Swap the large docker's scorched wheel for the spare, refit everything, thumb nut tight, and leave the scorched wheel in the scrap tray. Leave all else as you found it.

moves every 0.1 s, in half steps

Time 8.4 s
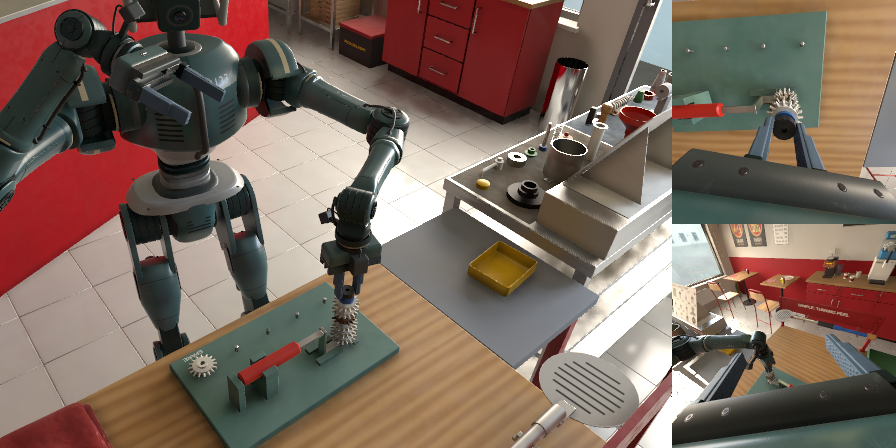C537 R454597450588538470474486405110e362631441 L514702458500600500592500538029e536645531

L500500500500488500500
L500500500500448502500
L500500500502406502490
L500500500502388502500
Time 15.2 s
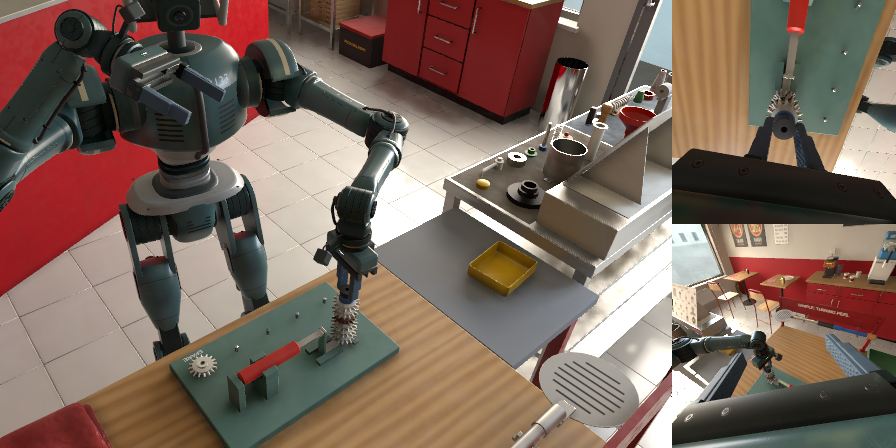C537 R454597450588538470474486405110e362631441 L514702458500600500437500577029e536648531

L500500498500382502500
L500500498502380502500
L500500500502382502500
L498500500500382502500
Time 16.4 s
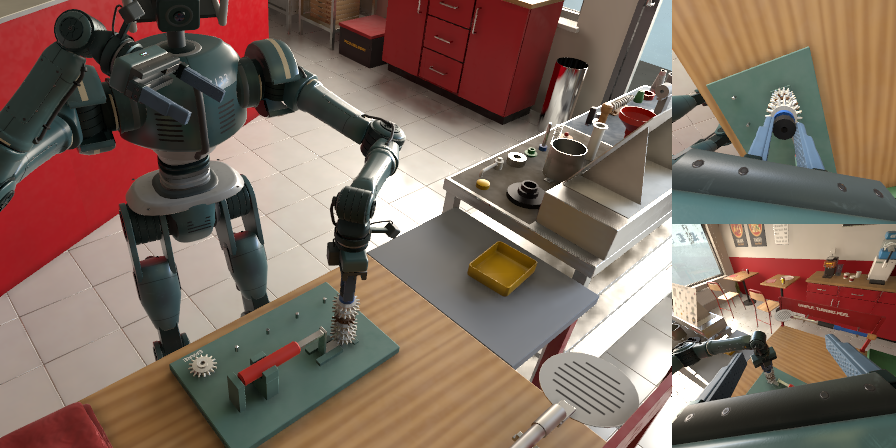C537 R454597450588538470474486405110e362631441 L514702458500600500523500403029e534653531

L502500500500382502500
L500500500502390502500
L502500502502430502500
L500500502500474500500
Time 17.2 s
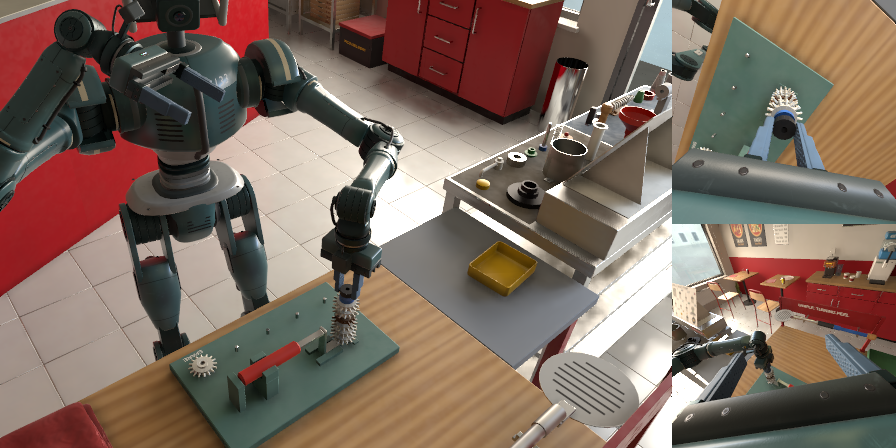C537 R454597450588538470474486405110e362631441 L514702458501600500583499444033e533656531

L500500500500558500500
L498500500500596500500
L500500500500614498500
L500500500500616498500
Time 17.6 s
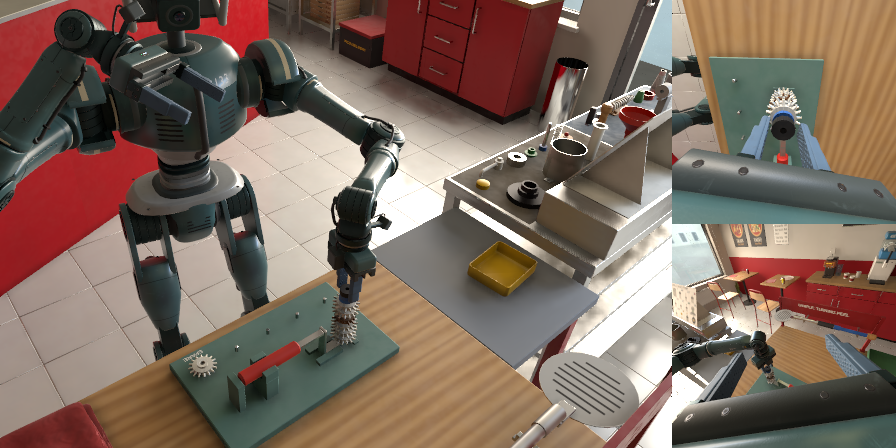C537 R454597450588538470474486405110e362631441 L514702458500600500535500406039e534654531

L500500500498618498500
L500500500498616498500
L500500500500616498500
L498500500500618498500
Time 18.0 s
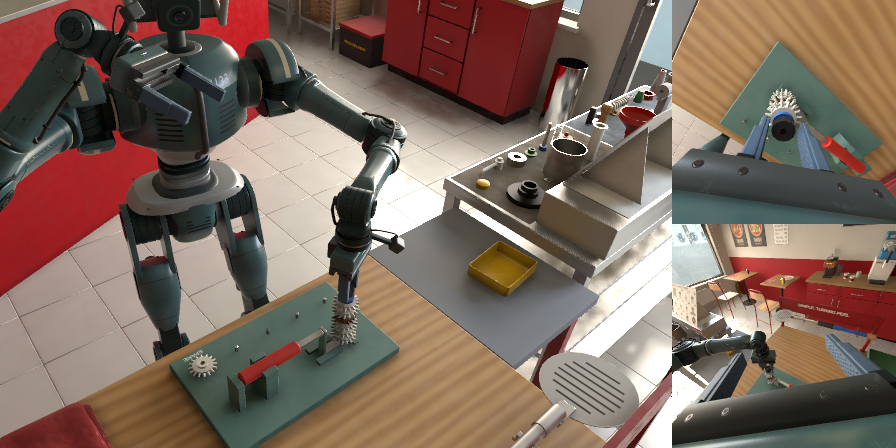C537 R454597450588538470474486405110e362631441 L514702458500600500449500414039e535651531

L498500500498618500500
L500500500498616500500
L500500500500616498500
L500500500500618498500
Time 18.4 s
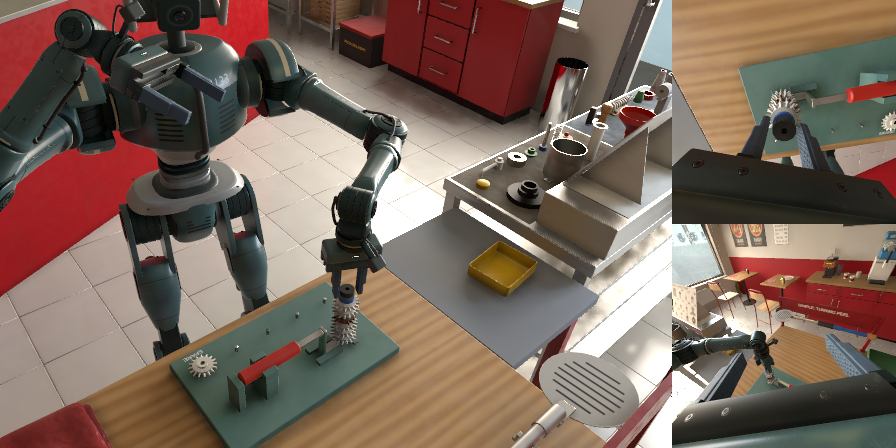C537 R454597450588538470474486405110e362631441 L514702458500600500401500485039e535650531

L500500498498616498500
L500500500498616498500
L500500500498618498500
L500498500500618500500
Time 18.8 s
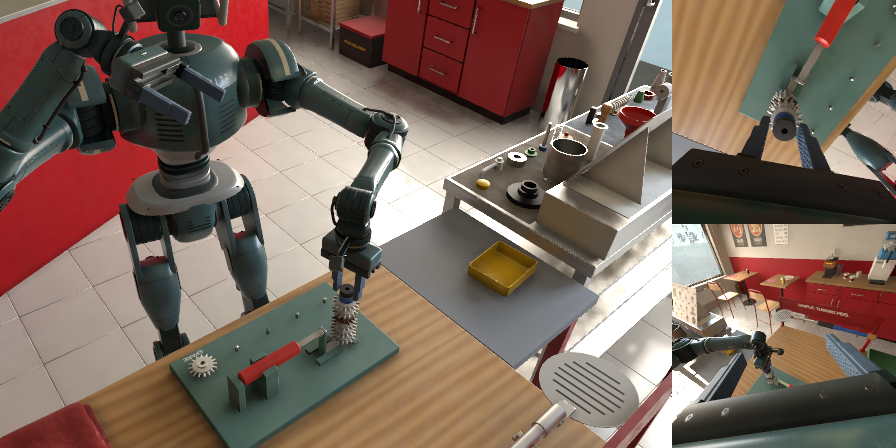C537 R454597450588538470474486405110e362631441 L514702458500600500426500567039e536648531

L500498500500616498500
L500500500498618498500
L500502500498616498500
L500500500500616498500
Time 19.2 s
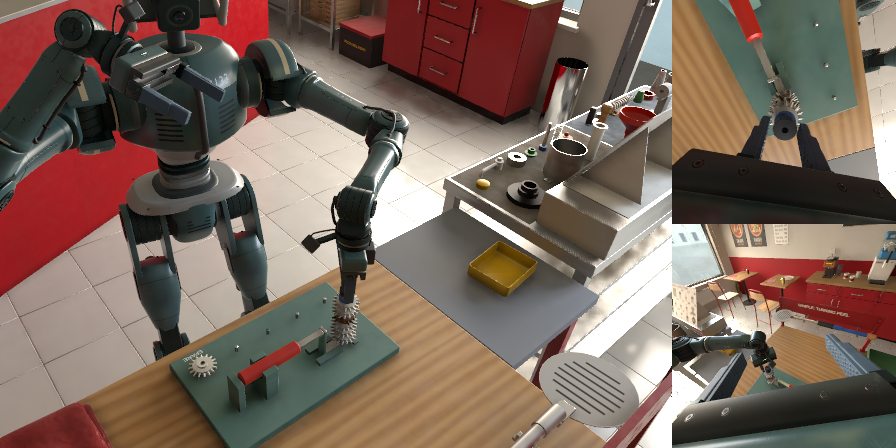C537 R454597450588538470474486405110e362631441 L514702458500600500505500600039e536647531

L500500500500618498500
L500500500500616500500
L500500500500618498500
L500500500498608498487
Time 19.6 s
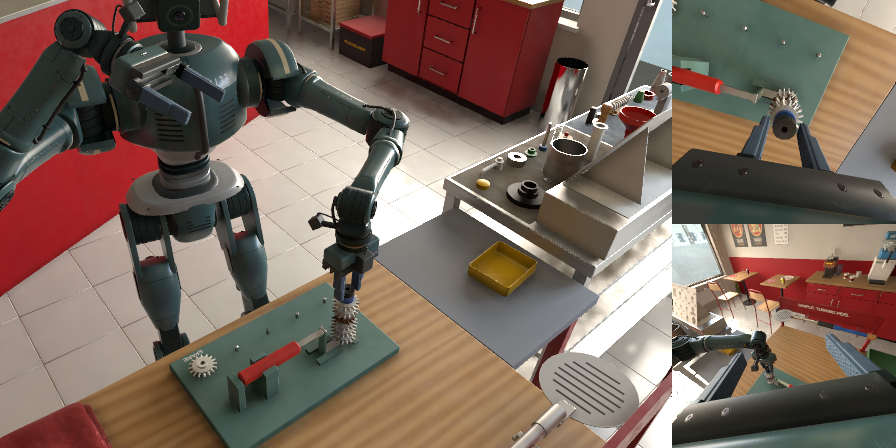C537 R454597450588538470474486405110e362631441 L514702458500600500580500560039e536645531

L500500500498570500500
L500500500500518500500
L500500500502456500500
L500500500502406502500
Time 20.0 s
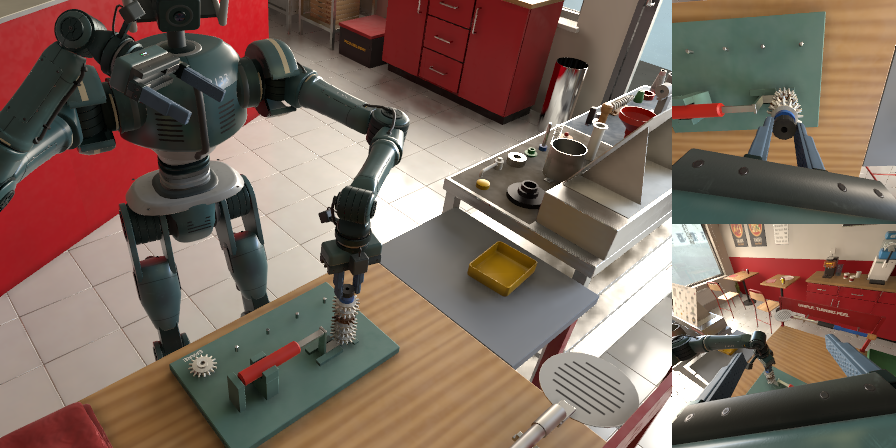C537 R454597450588538470474486405110e362631441 L514702458500600500589500546029e536645531

L500500500500384502495
L500500500500382502500
L500500500500382502500
L500500498500380502500
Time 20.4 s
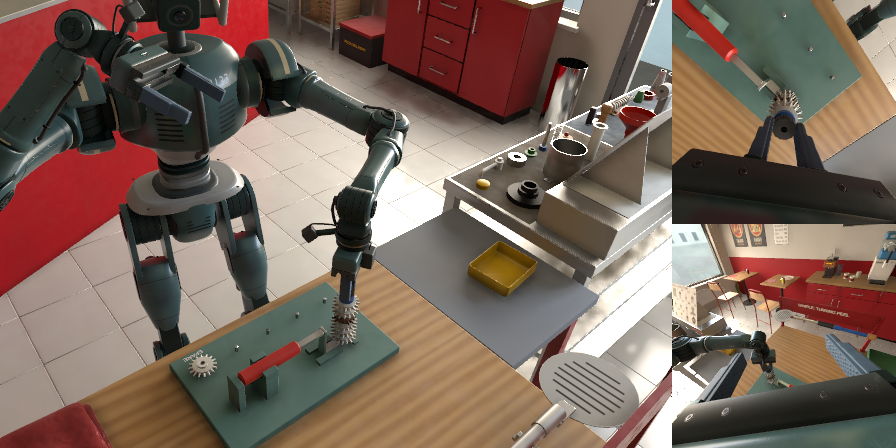C537 R454597450588538470474486405110e362631441 L514702458501600500521500598029e536646531

L498500498500382502500
L498500498500382502500
L498500500500382502500e500502500
L500500500500382502500
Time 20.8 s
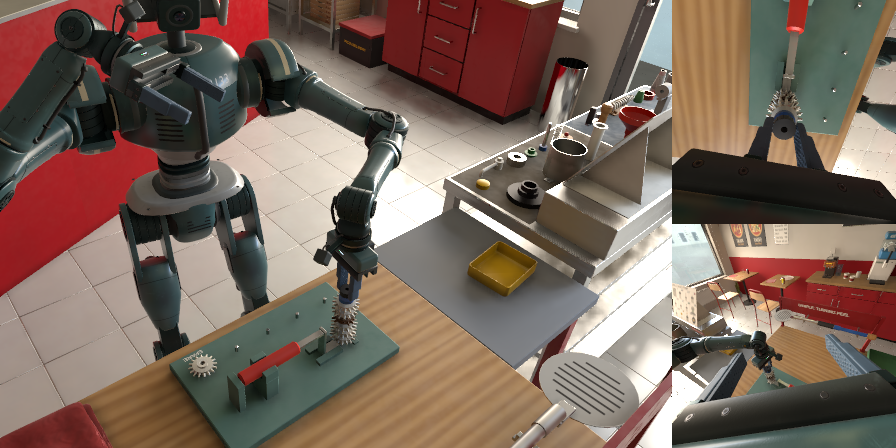C537 R454597450588538470474486405110e362631441 L514702458501600500437500577029e535647531

L500500500500382502500
L500500500500380502500
L500500500500382502500
L500500500502382502500
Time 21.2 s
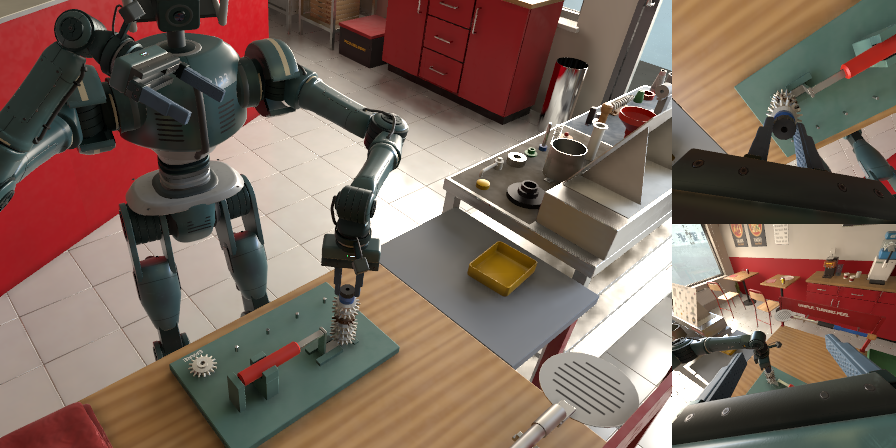C537 R454597450588538470474486405110e362631441 L514701458501600500400501499029e535649531

L500500500502382502500
L500500500500380502500
L500500502501382504500
L500500502501382504500
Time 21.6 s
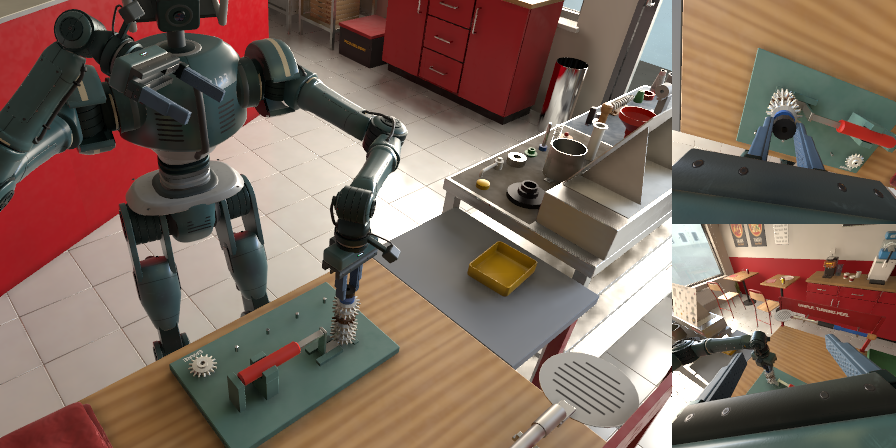C537 R454597450588538470474486405110e362631441 L514701458500600500437500422029e535651531

L502500500500380502500
L502500500502380502500
L500500500500380502500
L500500500500382502500
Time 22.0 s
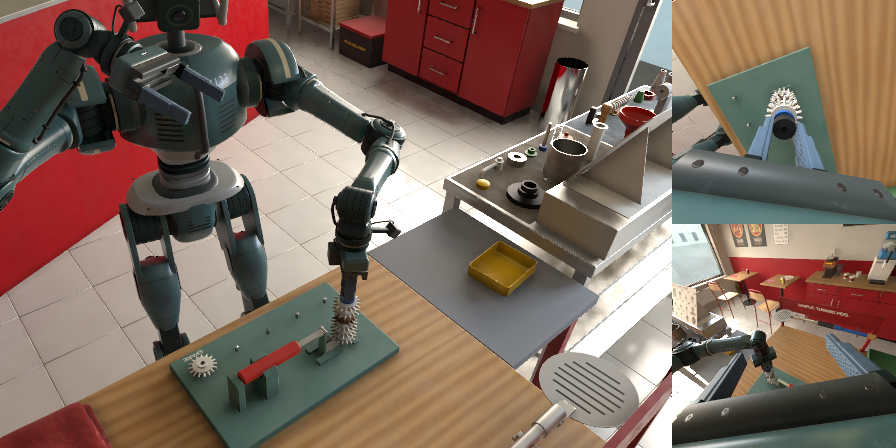C537 R454597450588538470474486405110e362631441 L514701458500600500522500403029e534653531

L502500500500380502500
L502500500502390502500
L502500502502432500500
L500500502500476500500
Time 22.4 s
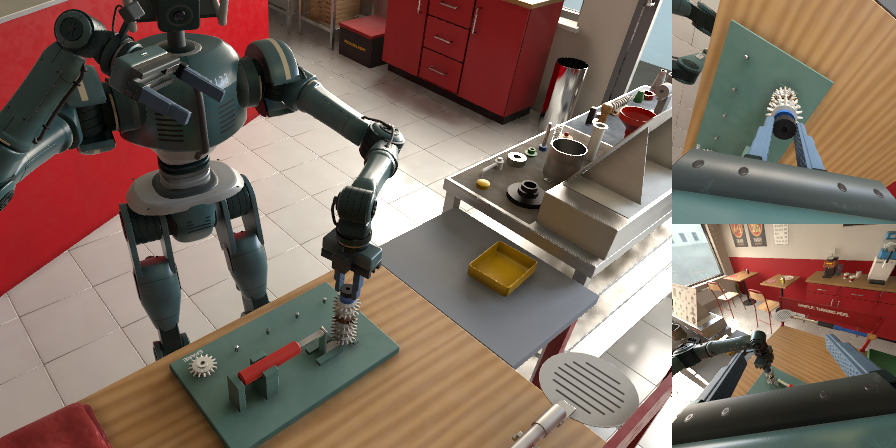C537 R454597450588538470474486405110e362631441 L514701458500600500583500444029e534655531

hold
hold
L502500502502506500510
L502500502502518500509
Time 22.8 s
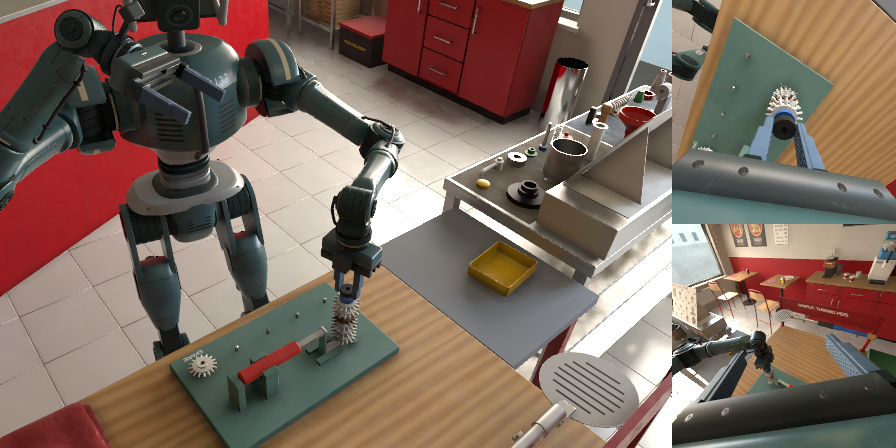C537 R454597450588538470474486405110e362631441 L514701458500600500583500444034e534655531

L500500500500558500500
L498500500498596498500
L500498500498614498500
L500498500500618500500
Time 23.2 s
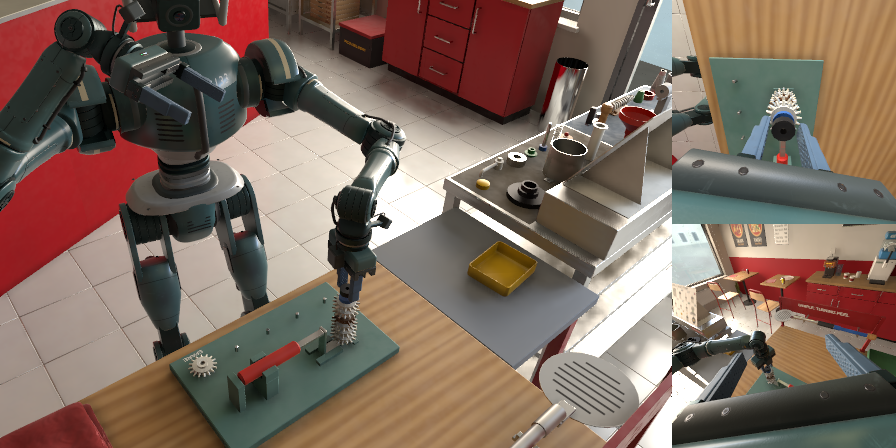C537 R454597450588538470474486405110e362631441 L514701458500600500535500406038e534653532

L500500500500618498500
L498500498498616498500
L498500500498616500500
L500500500498618500500
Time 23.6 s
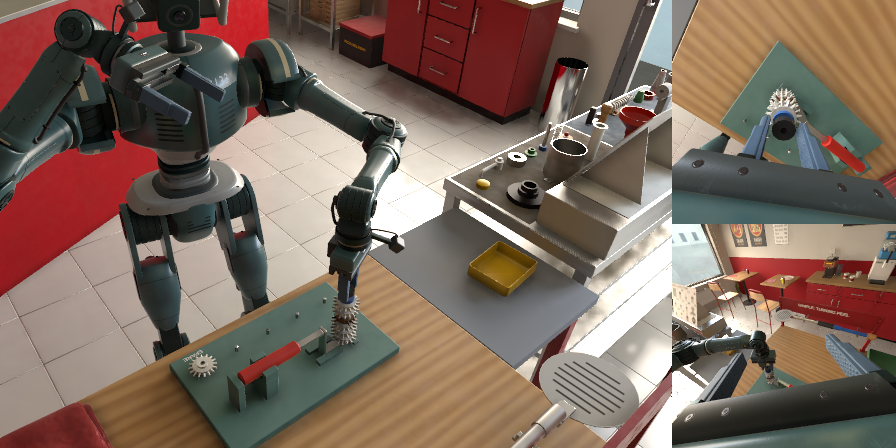C537 R454597450588538470474486405110e362631441 L514701458500600500449500414038e535651532

L500500500498616498500
L500500500500616498500
L500498500500618498500
L500500498498618498500
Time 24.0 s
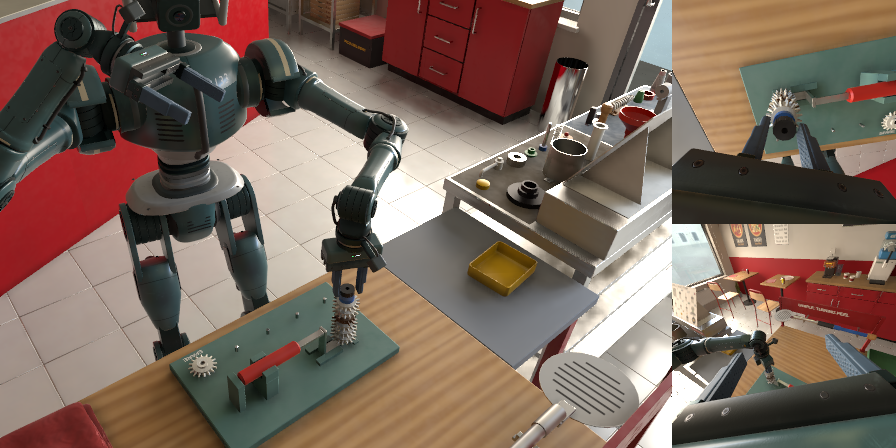C537 R454597450588538470474486405110e362631441 L514701458500600501401500485038e535649531

L500500500498616498500
L500500500498616498500
L500500500498618498500
L500500500500618498500
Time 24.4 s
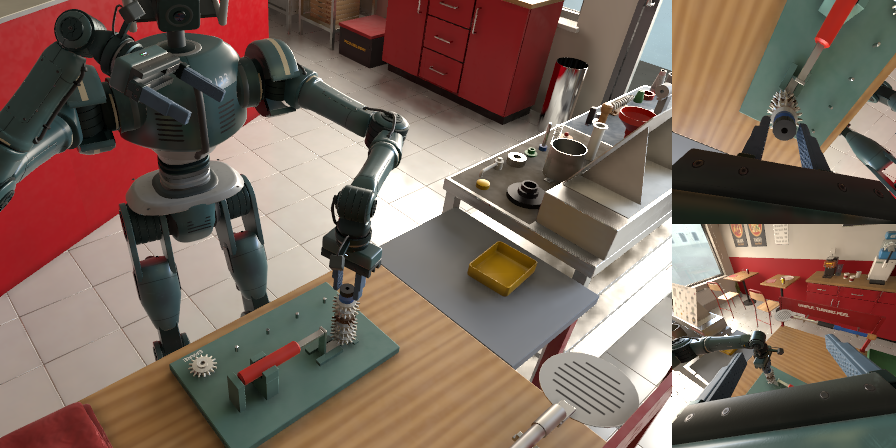C537 R454597450588538470474486405110e362631441 L514701458500600500426500567038e536647532

L500500500500618498500
L500500500500618500500
L500500500500618500500
L500500500498616498500
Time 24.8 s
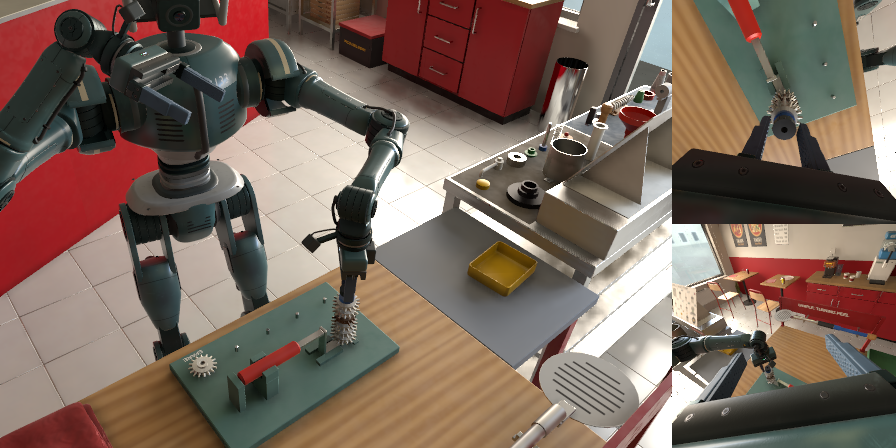C537 R454597450588538470474486405110e362631441 L514701458500600500506500600038e536646531

L500500500498616498500
L500500500498618498500
L500500500500616498500
L500500500500608498488
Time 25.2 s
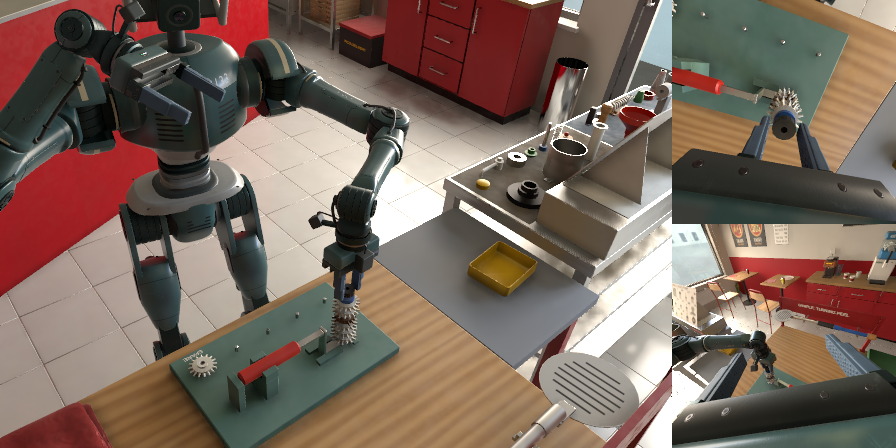C537 R454597450588538470474486405110e362631441 L514701458500600500581500559038e536645531

L500500500500568500500
L500500500500518500500
L500500500500456500494
L500500500500406502500
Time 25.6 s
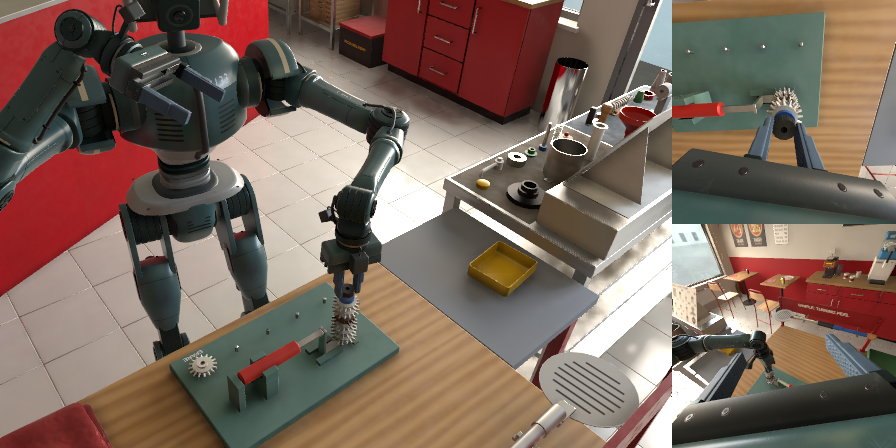C537 R454597450588538470474486405110e362631441 L514701458500600500589500546029e536645531

L500500500500384502500
L500500500502380502500
L500500500500382502500
L500500500500380502500
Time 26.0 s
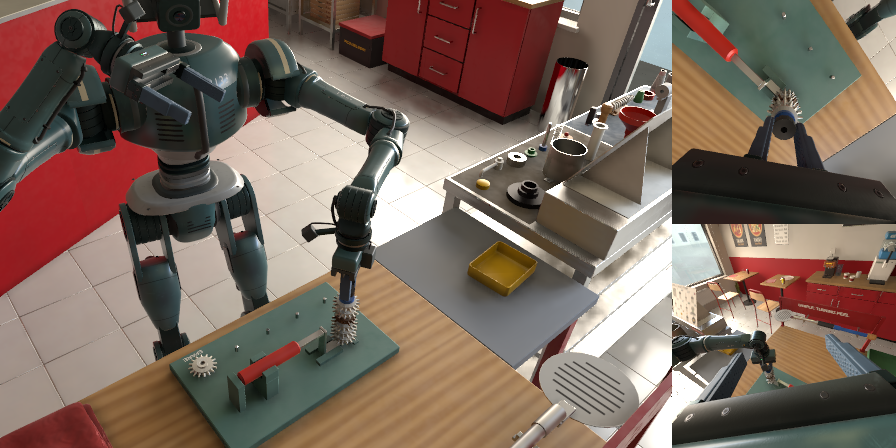C537 R454597450588538470474486405110e362631441 L514701458501600500522500598029e536646531

L500500500500380502500
L500500500501382504500
L500500500500384502500
L500500500502382502500
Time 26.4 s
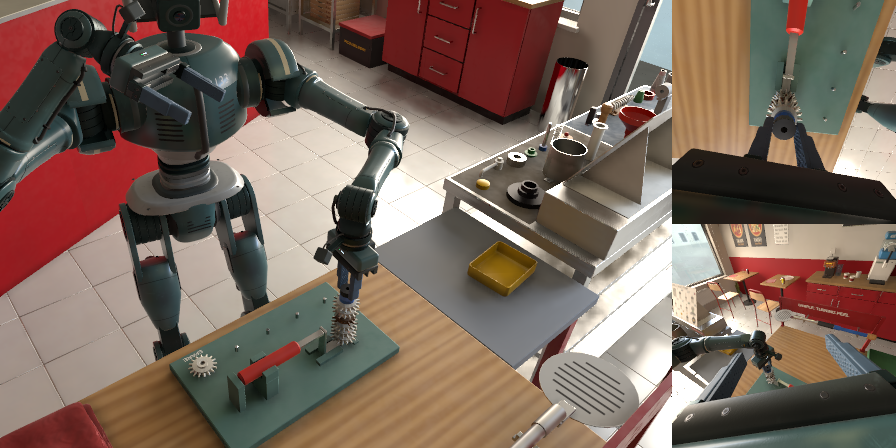C537 R454597450588538470474486405110e362631441 L514701458500600500437500578029e536647531

L500500500502380502500
L500500500500380502500
L498500500500382502500
L500500500500380502500
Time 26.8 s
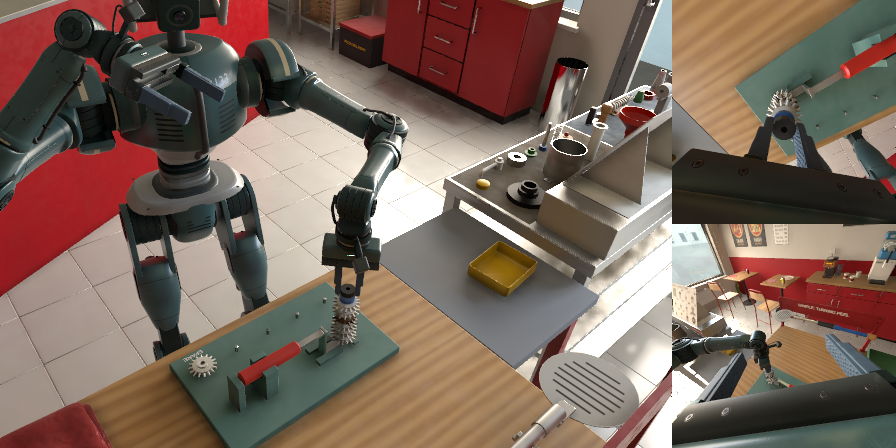C537 R454597450588538470474486405110e362631441 L514701458501600500400501499029e535649531

L500500500503382504500
L500500500503382504500
L500500502500380502500
L500500502500380502500e500504500
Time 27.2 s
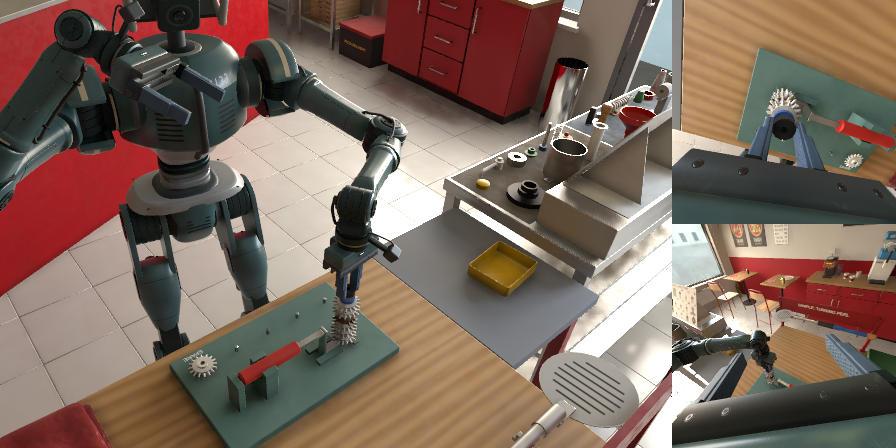C537 R454597450588538470474486405110e362631441 L514701458501600500438501422029e535651531

L500500500500380502500
L500500500500380502500
L500500500500382502500
L502500500500382502500
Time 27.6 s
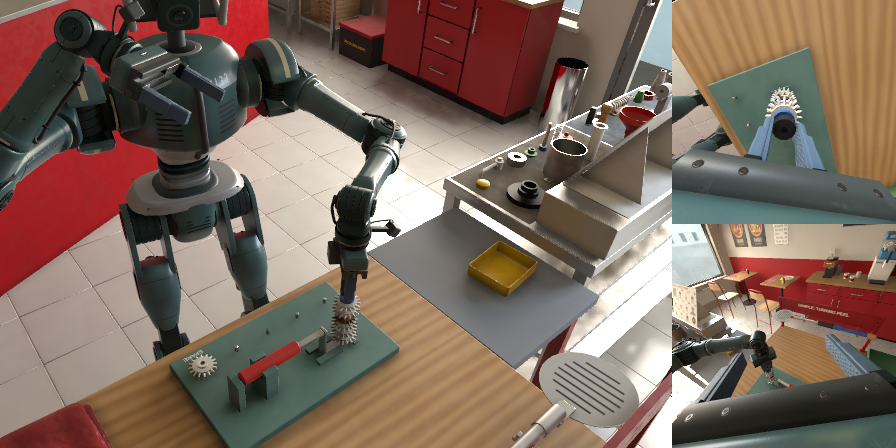C537 R454597450588538470474486405110e362631441 L514701458500600500522500403029e534652531

L502500500500380502500
L502500500500388502500
L500500500500430500500
hold
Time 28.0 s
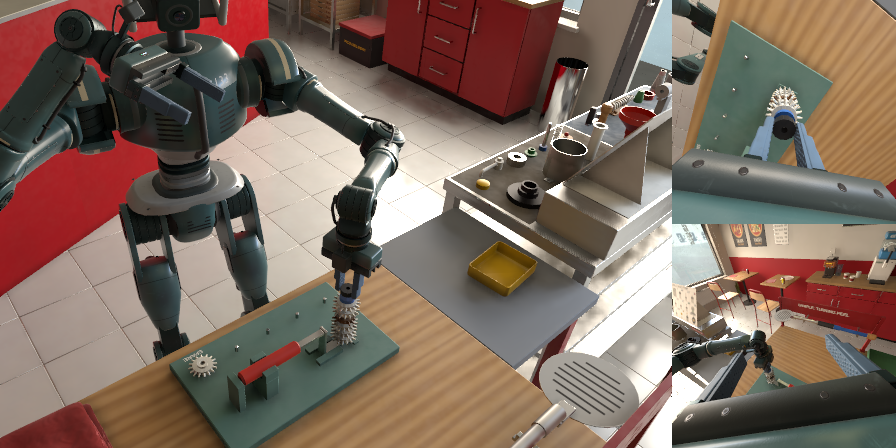C537 R454597450588538470474486405110e362631441 L514701458500600500583500444029e534654531

L502500502500496500500
L502500502
hold
L500500502502502500510
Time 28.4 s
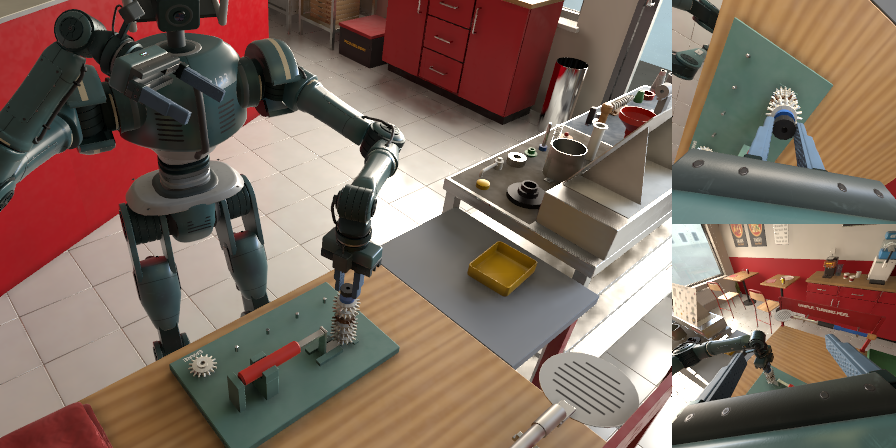C537 R454597450588538470474486405110e362631441 L514701458500600500584500445029e534654531

L500500502502506500509
L500500500500518500500
L500500498498558500500
L500500498498596500500
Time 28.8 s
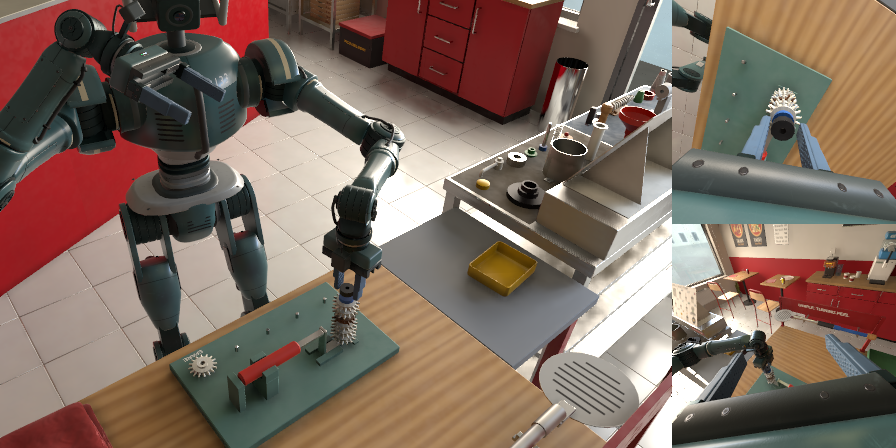C537 R454597450588538470474486405110e362631441 L514701458500600500570500429038e534654531

L500500500500612498500
L500500500500616498500
L498500500498618498500
L500500500498616498500
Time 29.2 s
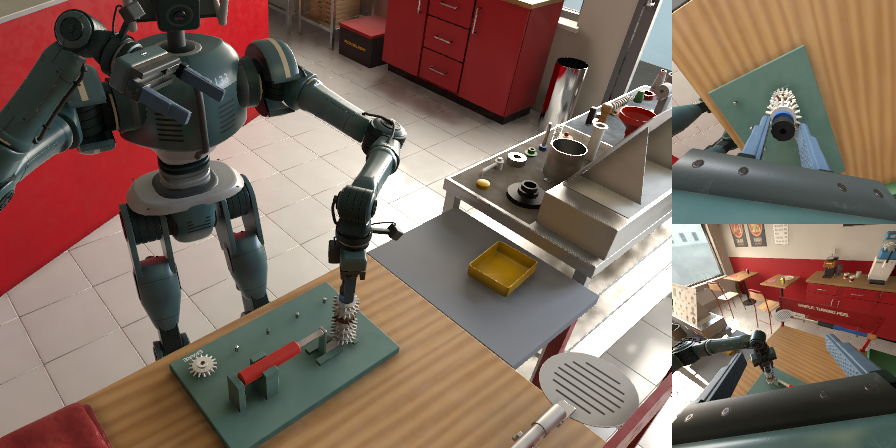C537 R454597450588538470474486405110e362631441 L514701458500600500491500400038e535652531

L500500500500616498500
L500500498500616500500
L498500498498620500500
L500498500498618498500
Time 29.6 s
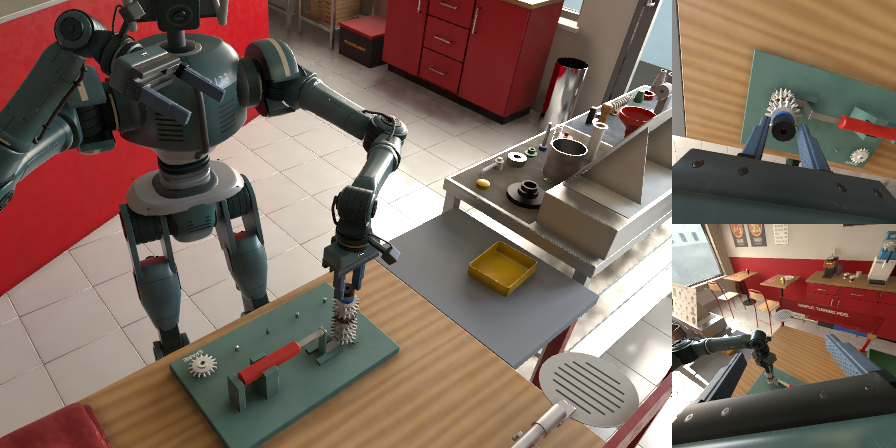C537 R454597450588538470474486405110e362631441 L514701458500600500417500444038e535650531

L500498502498616498500
L500500500498616498500
L500500500498618498500
L500500500500618498500
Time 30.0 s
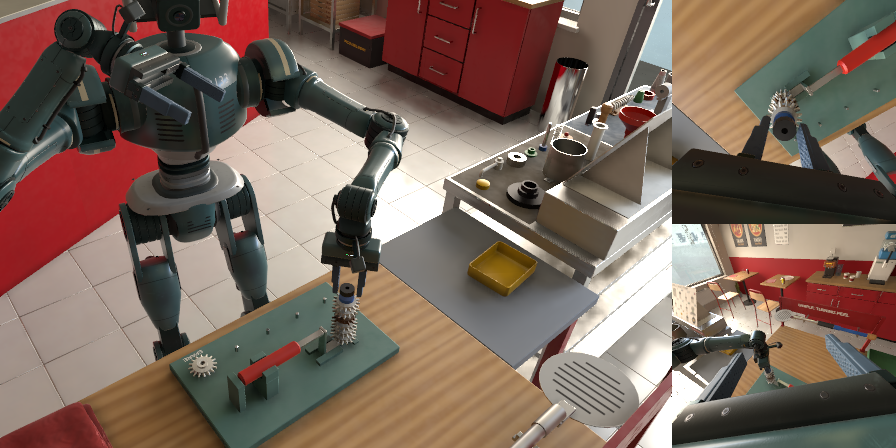C537 R454597450588538470474486405110e362631441 L514701458500600500404500529038e536648532

L500500500500616498500
L500500500500616498500
L500500500500616498500
L500500500498616500500
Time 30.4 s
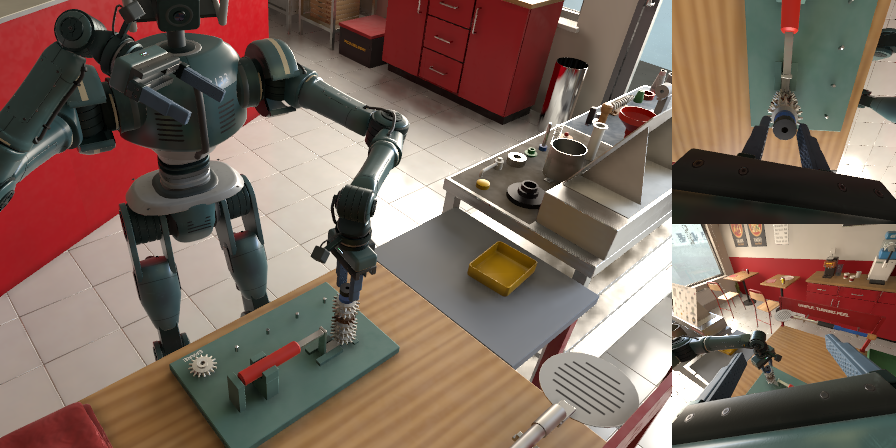C537 R454597450588538470474486405110e362631441 L514701458501600500461500592038e536646531

L500500500498618500500
L500500500498618498500
L500500500500618498500
L500500500500610498488
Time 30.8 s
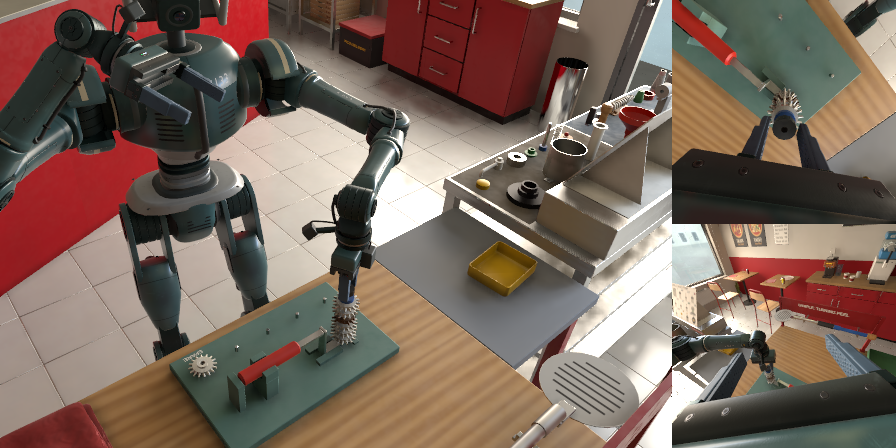C537 R454597450588538470474486405110e362631441 L514701458500600500547500588038e536645531

L500500500500570500500
L500500500500518500500
L500500500500454500494
L500500500500406502500
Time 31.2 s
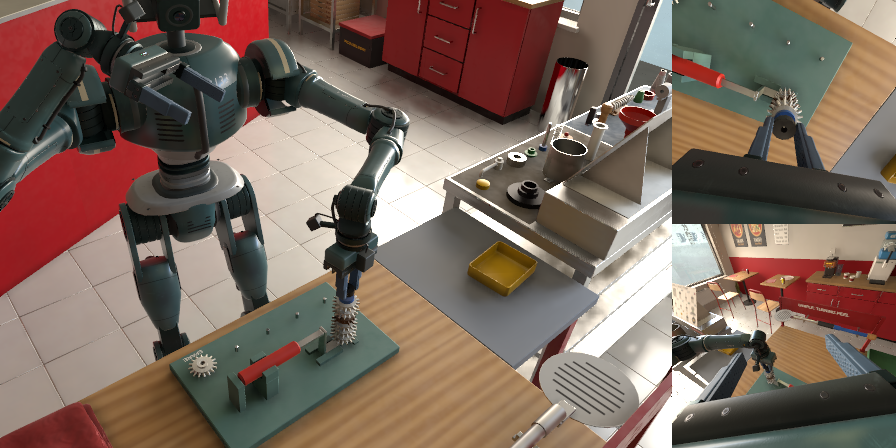C537 R454597450588538470474486405110e362631441 L514701458500600500560500580029e536645531

L500500500500386502500
L500500500502382502500
L500500500502380502500
L500500500500382502500
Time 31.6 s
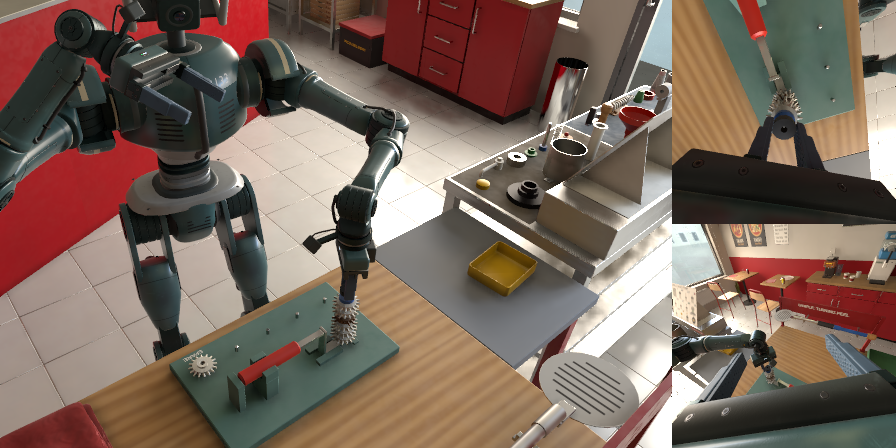C537 R454597450588538470474486405110e362631441 L514701458500600500477500597029e536646531

L500500500500382502500
L500500500502380502500
L500500500502380502500
L498500500500380502500
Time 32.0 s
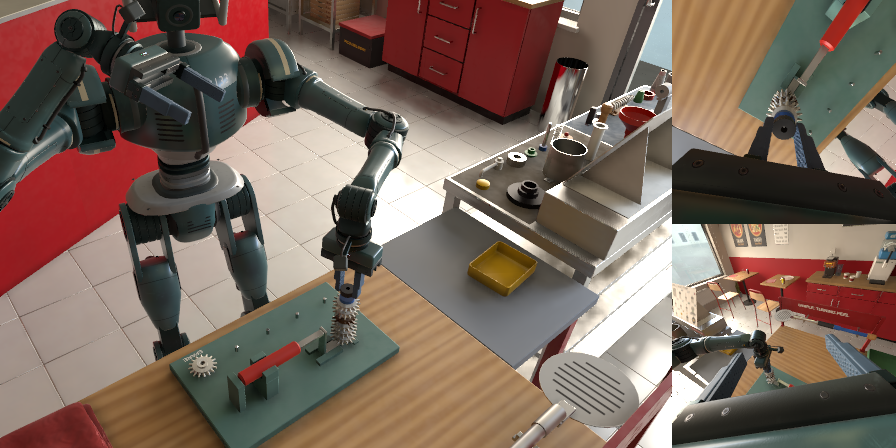C537 R454597450588538470474486405110e362631441 L514701458501600500409501542029e535648531

L498500500500382502500
L500500500501382504500
L500500500501382504500
L500500500503382504500
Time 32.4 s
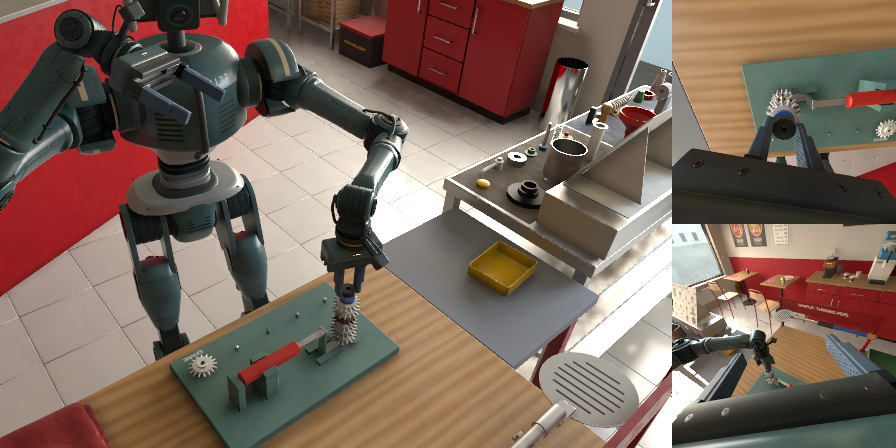C537 R454597450588538470474486405110e362631441 L514701458501600500410500456029e535650531

L500500500502380502500
L500500500500380502500
L500500502500380502500
L502500502500382502500
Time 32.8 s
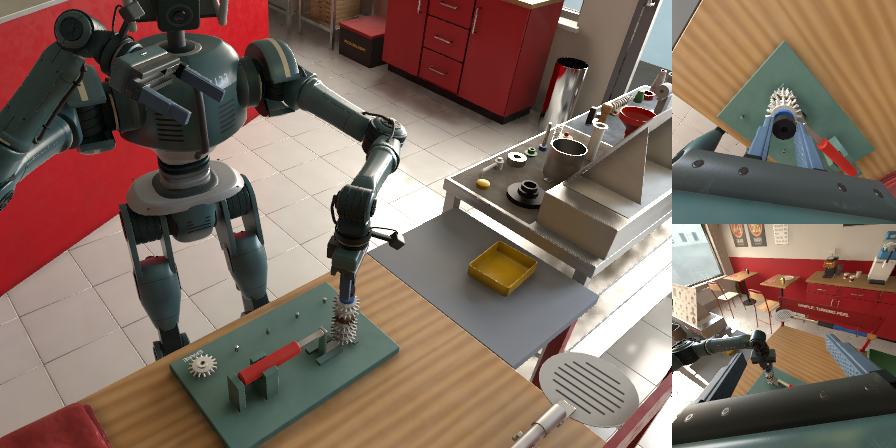C537 R454597450588538470474486405110e362631441 L514701458500600500478500402029e535652531

L502500500500382502500
L500500500502382502500
L502500502502382502500
L502500502502390500500
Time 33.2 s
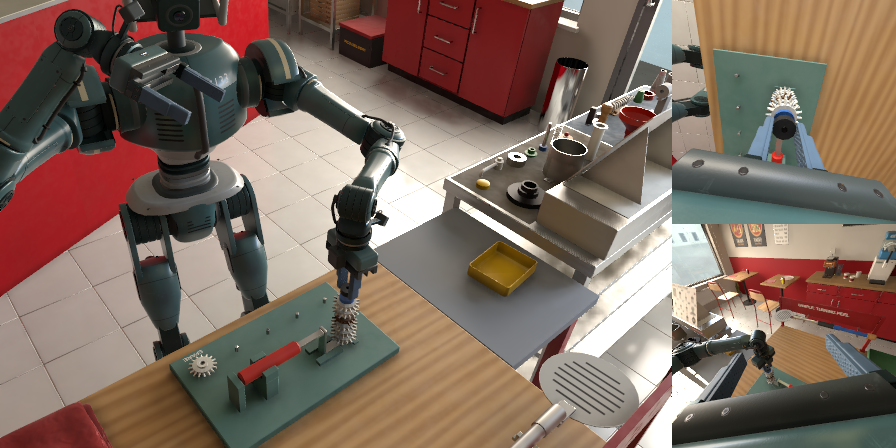C537 R454597450588538470474486405110e362631441 L514701458500600500563500422029e534654531

L502496502500430500500
L500492500500476500500
L502488500
L502486500
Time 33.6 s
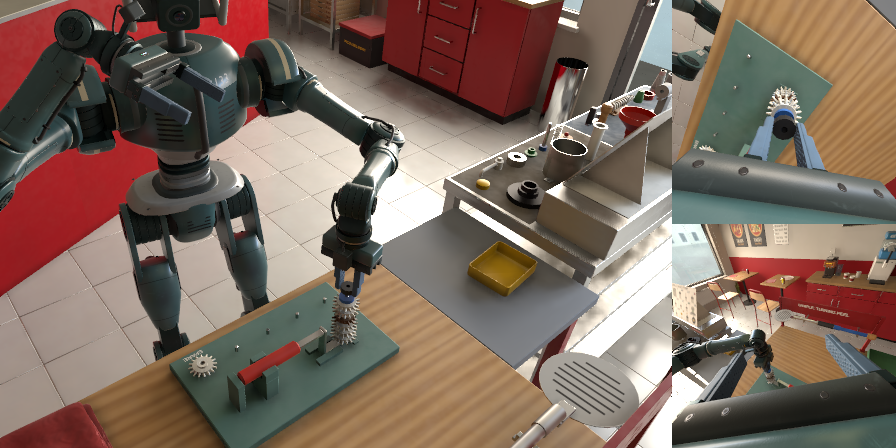C537 R454597450588538470474486405110e362631441 L514699458500600500584500445029e534654531

L500490500500502500500
L498494500500504500500
hold
hold
